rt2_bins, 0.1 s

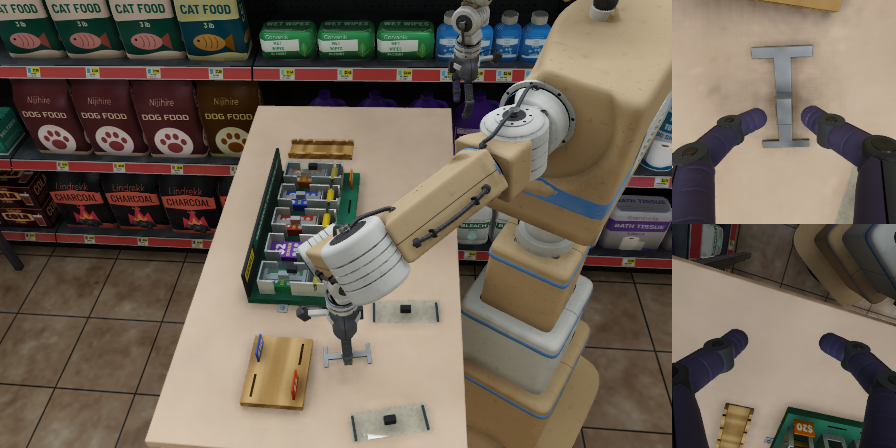R 325 -188 177, 0 0 -100, -70 71 0, 54, tips 0 -36 146, 0 35 146. L 213 476 33, -1 0 -100, 64 -77 -1, 25, tips 0 21 146, 0 -21 147. Base. Camera -189 956 1051, 44 -53 -72, -80 -59 -6

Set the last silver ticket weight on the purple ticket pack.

0 128 128 128 128 128 128 146 128 128 128 128 128 128 128 128 125 128 128 128 203 128 128 128 128 128 128 128 128 128
